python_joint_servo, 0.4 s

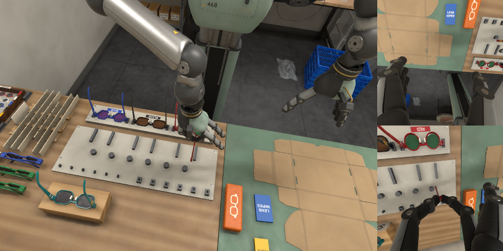R joints 97 18 -105 87 -71 14 71, 541 -34 175, -8 15 -99, 3 99 15, 0, tips 0 -8 144, 23 88 140, 0 6 146, -23 89 140. L joints 138 46 -131 113 -75 27 -121, 486 291 327, 0 0 -100, 0 -100 0, 126, tips 0 76 145, 23 -74 147, 0 -74 147, -23 -74 147. Torso joints 780. Base. Camera 991 -34 815, -61 -4 -79, -16 98 8
right.servo_j([1.692, 0.321, -1.833, 1.524, -1.234, 0.248, 1.244])
right.gripper.move(0.000)
right.move_thumb(0.000, -0.008, 0.144)
right.move_index(0.023, 0.088, 0.140)
right.move_middle(0.000, 0.006, 0.146)
right.move_ring(-0.023, 0.089, 0.140)
left.servo_j([2.402, 0.810, -2.285, 1.973, -1.306, 0.470, -2.117])
left.gripper.move(0.126)
left.move_thumb(0.000, 0.076, 0.145)
left.move_index(0.023, -0.074, 0.147)
left.move_middle(0.000, -0.074, 0.147)
left.move_ring(-0.023, -0.074, 0.147)
torso.move(0.780)
base.move(0.000, 0.000, 0.000)

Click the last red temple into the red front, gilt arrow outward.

right.servo_j([1.674, 0.356, -1.781, 1.858, -1.228, 0.135, 1.528])
right.move_thumb(0.000, 0.016, 0.129)
right.move_index(0.023, 0.083, 0.143)
right.move_middle(0.000, -0.031, 0.118)
right.move_ring(-0.023, 0.082, 0.144)
left.servo_j([2.398, 0.811, -2.286, 1.973, -1.302, 0.465, -2.116])
torso.move(0.782)
